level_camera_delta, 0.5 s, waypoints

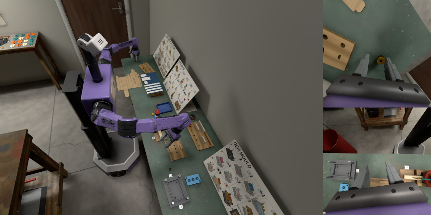R 55 967 493, -49 82 -28, -48 0 88, 49. L -245 1128 1600, -2 100 -3, -77 1 64, 44. Base. Camera 1171, 3 78 63, 100 -4 0

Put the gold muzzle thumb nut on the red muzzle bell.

R500500500500500500500 L494504517504492498500 B500500499
